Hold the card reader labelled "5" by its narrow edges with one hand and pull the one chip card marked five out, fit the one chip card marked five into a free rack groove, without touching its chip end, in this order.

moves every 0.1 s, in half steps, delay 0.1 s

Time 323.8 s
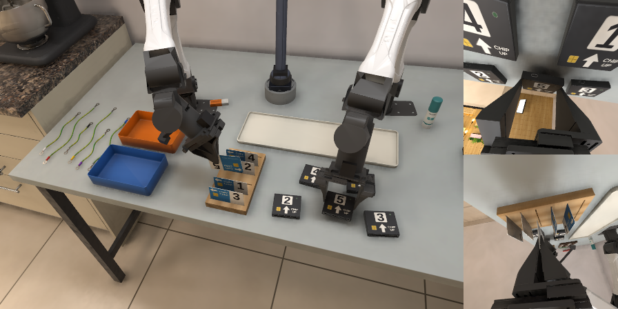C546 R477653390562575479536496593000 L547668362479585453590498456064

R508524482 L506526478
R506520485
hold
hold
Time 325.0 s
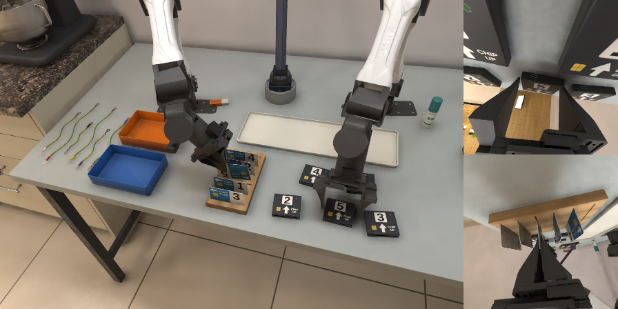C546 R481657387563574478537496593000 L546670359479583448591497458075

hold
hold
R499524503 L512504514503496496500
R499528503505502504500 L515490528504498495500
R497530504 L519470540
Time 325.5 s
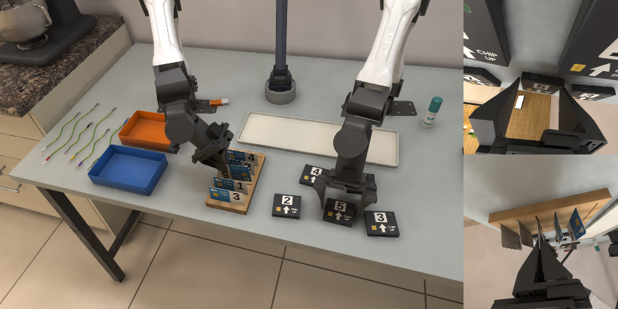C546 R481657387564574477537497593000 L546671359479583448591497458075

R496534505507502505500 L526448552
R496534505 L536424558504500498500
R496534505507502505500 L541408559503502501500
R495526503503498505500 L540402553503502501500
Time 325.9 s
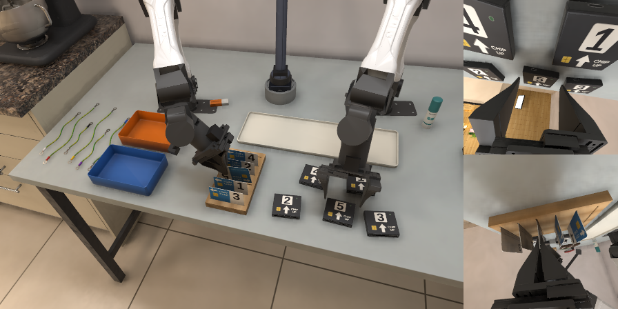C546 R481659387563574478537496593000 L548663363478582448591497458075

R496516500499498507500 L537406546503504501500
R496514500499498507500 L533428539
R496516502503500510500 L524444528
R499518503504500511500 L515460519
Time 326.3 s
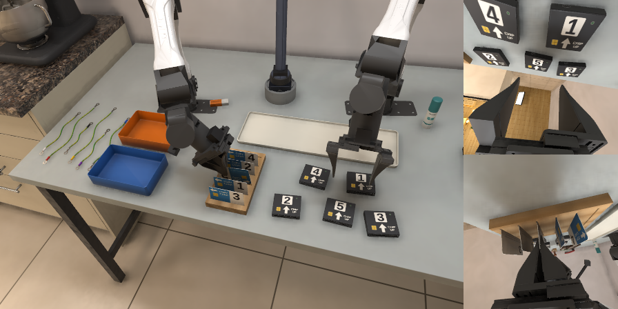C546 R481660387563575479537496593000 L552652368478581446591497458075

R499520503
R501520502507502512500
R500520500507502512500 L504480507
R500518500507502512500
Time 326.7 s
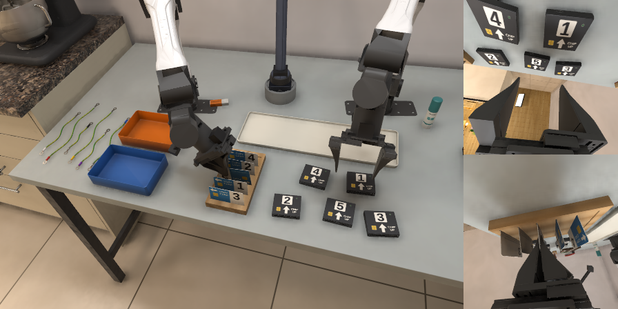C546 R481661387560577479537497593000 L554650370478583448591497458075

R500514500507502512500
R498512501508502514500
R496516505510502515500
R492520507511504517500
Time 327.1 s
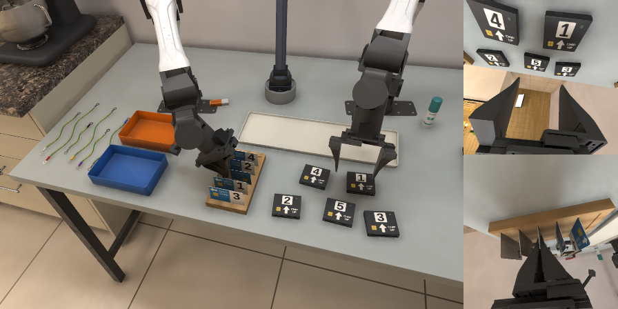C546 R482662387557580480537497593000 L554650370479583449590497458075

R491522509513504516500
hold
hold
R492518511509502509516
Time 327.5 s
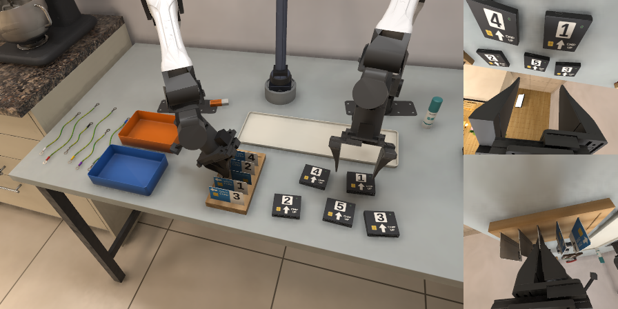C546 R482662387554582480537497593000 L554650370479583449590497458075

R494512510508502507500
R494488506503500501500
R491458500495498496500
R480434504494496494500
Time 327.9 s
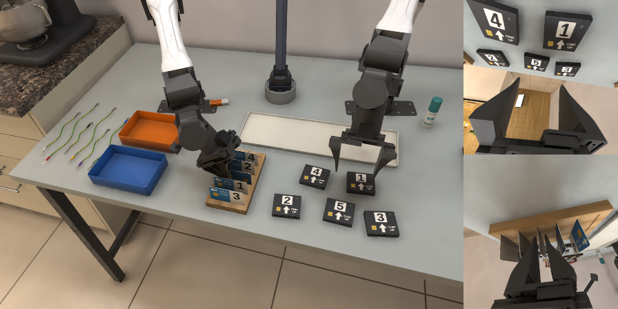C546 R481663388554582481538497593016 L554650370479583449590497458075

R466410512
R450390521
R438384536493496495518
R435398552
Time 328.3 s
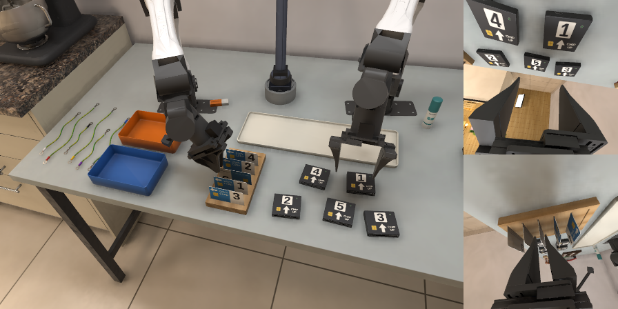C546 R475654388554581479538498592016 L554650370479583449590497458075

R435416560501494497532
R447436558
R465450549
R482462535
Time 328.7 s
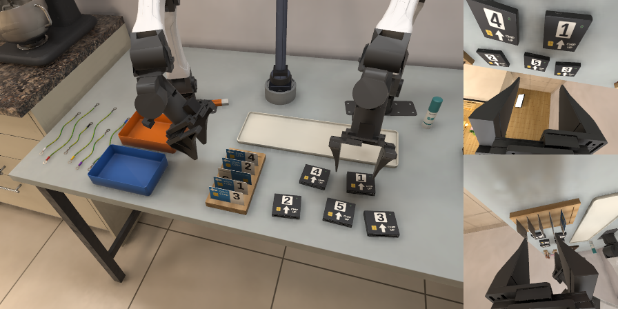C546 R466644394554581477539500592052 L554650370479583449591497458075

hold
hold
hold
hold
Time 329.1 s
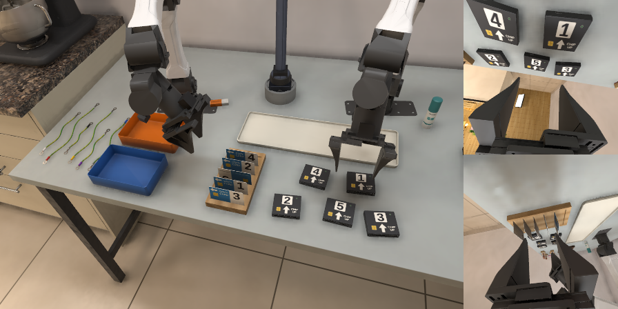C546 R463643398554582481537496593052 L554650370479583449590497458075

hold
hold
hold
hold
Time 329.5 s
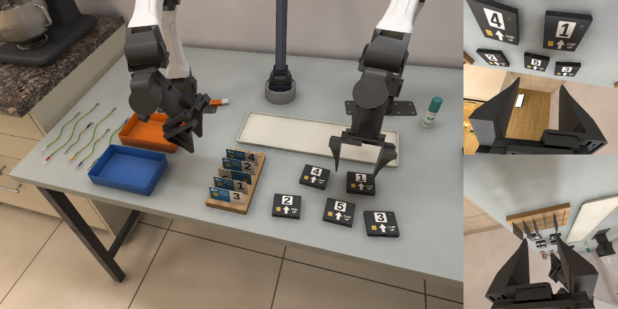C546 R463643398554582482537496593052 L554650370479583449591497458075

hold
hold
hold
hold
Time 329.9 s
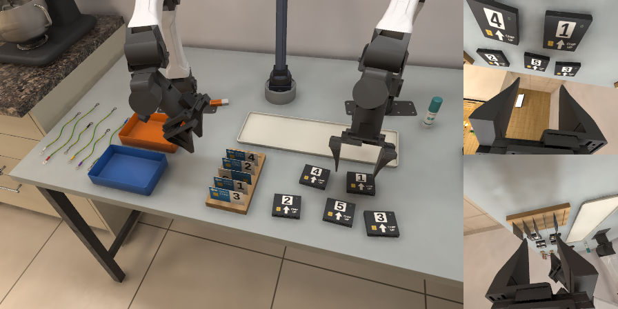C546 R463643398554582482537496593052 L554650370479583449591497458075

done
